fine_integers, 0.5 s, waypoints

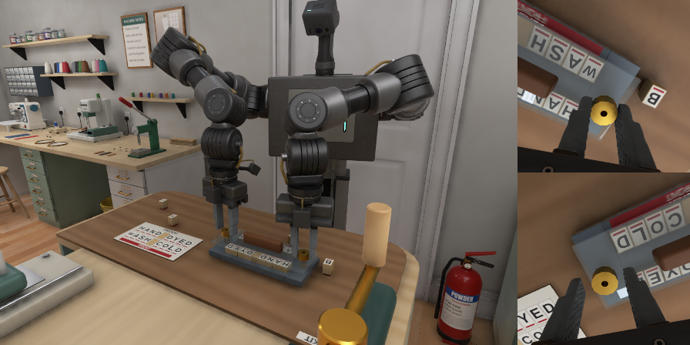R 536 -184 72, 0 -1 -100, 46 89 0, 40. L 593 13 67, 0 0 -100, 1 100 0, 25. Base. Camera 1186 86 433, -92 -26 -30, -27 96 -2
53553,-18384,7238,7485,30489,-74,4024,59323,1284,6695,112,31412,45,2471,0,0,0

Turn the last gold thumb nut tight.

53576,-18324,6672,7483,30485,-62,2024,59316,1273,6704,105,31401,31,1887,0,0,1
